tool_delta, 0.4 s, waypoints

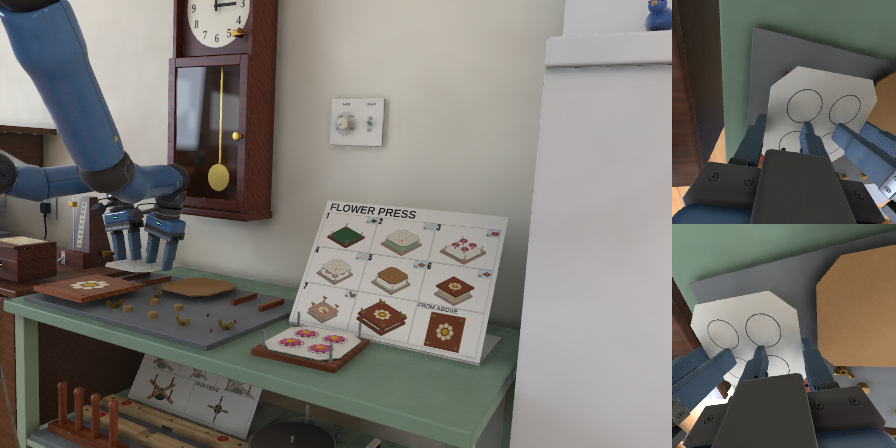R -444 289 1392, -18 98 10, 86 20 -47, 48. L -543 288 1446, 18 98 -10, 86 -20 -47, 48. Base. Camera 1105, 1 12 99, 100 -5 0

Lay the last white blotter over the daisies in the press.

R500498500501500500499 L500502500499500500499 B500484500
